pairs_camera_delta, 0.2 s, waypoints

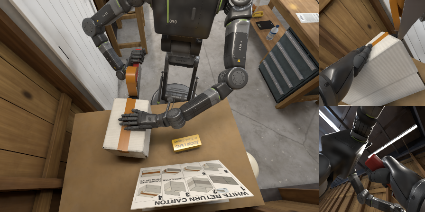R -64 -282 842, 97 -5 -23, -23 -49 -84, 0, tips 43 68 97, 20 35 76, 5 32 75, -9 27 73, -18 26 76. L -101 90 789, -40 38 83, 91 24 33, 31, tips 56 -103 74, 26 -144 97, 4 -154 101, -18 -145 97, -40 -122 85. Base. Camera 874, -4 -45 -89

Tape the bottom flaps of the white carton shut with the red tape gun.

R: position x=+0 y=+3 z=+1 rotation rx=-1.2 ry=-0.7 rz=+0.0 thumb thumb_x=-4 thumb_y=+11 thumb_z=-8 index index_x=+0 index_y=+0 index_z=-4 middle middle_x=+0 middle_y=+0 middle_z=-4 ring ring_x=+0 ring_y=+1 ring_z=-5 little little_x=+2 little_y=+0 little_z=+0 | L: position x=+3 y=+3 z=+7 rotation rx=-0.2 ry=+1.5 rz=+0.3 grip=-15 thumb thumb_x=+3 thumb_y=+1 thumb_z=+0 index index_x=+1 index_y=+3 index_z=+3 middle middle_x=+0 middle_y=+4 middle_z=+4 ring ring_x=+0 ring_y=+2 ring_z=+2 little little_x=+0 little_y=+0 little_z=+0 | base forward=+0 left=+0 turn_left=+0.0
